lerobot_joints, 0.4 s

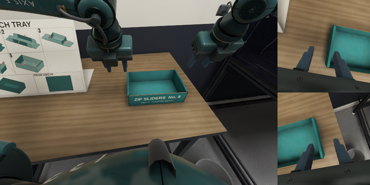R joints 129 41 -114 110 97 -69 55, 492 -147 961, 42 8 -91, 20 -98 0, 45. L joints 129 37 -108 121 -85 81 -89, 430 135 957, 42 9 -90, 20 -98 0, 45. Torso joints 248. Base. Head 8 46. Camera 109 12 1177, 69 10 -72, 14 -99 0
{"right_j1.pos": 128.8, "right_j2.pos": 41.1, "right_j3.pos": -113.6, "right_j4.pos": 110.0, "right_j5.pos": 97.4, "right_j6.pos": -68.9, "right_j7.pos": 54.9, "right_grip.pos": 41, "left_j1.pos": 129.3, "left_j2.pos": 37.4, "left_j3.pos": -108.3, "left_j4.pos": 120.6, "left_j5.pos": -85.5, "left_j6.pos": 81.1, "left_j7.pos": -88.9, "left_grip.pos": 41, "t1.pos": 247.6, "forward.pos": 0.0, "left.pos": 0.0, "turn_left.pos": 0.0, "pan.pos": 8.3, "tilt.pos": 45.7}

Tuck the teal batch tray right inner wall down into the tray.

{"done": true}
